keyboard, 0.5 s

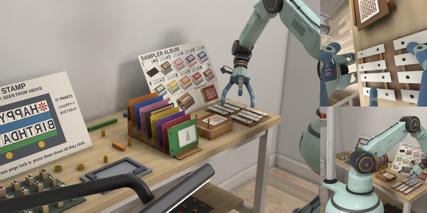R 342 747 1915, -11 72 -69, 6 70 71, 130, tips 0 -73 146, 64 36 146, -63 36 147. Base. Camera 821, 0 38 93, 100 -1 0

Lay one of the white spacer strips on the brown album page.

> d46 f8 w17 i19 q8 l1
